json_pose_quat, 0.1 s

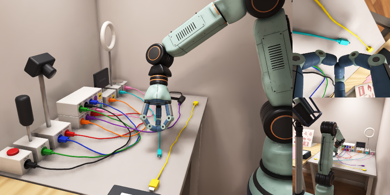R 355 144 63, -11 52 -84, -16 83 54, 4, tips 0 -17 132, 6 0 133, -7 0 133. Base. Camera 150 843 446, 30 -89 -35, -95 -32 -2
{"arm": {"position": [0.355, 0.144, 0.063], "rotation": [0.029, 0.092, -0.956, -0.277], "gripper": 0.004, "thumb": [0.000, -0.017, 0.132], "index": [0.006, 0.000, 0.133], "middle": [-0.007, 0.000, 0.133]}, "base": [0.000, 0.000, 0.000]}

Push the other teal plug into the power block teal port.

{"arm": {"position": [0.345, 0.153, 0.053], "rotation": [0.036, 0.117, -0.952, -0.280], "gripper": 0.001, "thumb": [0.000, -0.011, 0.132], "index": [0.006, 0.002, 0.133], "middle": [-0.006, 0.002, 0.133]}}
